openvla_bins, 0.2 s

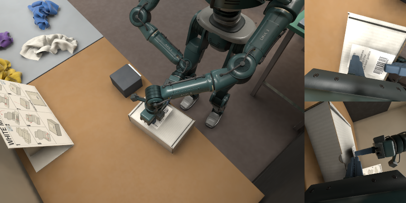R 56 13 1025, -44 86 -27, -16 -37 -92, 0. L 4 82 998, -1 49 87, 63 -67 39, 0. Base. Camera 1001, -7 -48 -88

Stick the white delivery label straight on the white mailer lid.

128 128 128 128 128 128 0 128 128 128 128 128 128 0 128 128 128
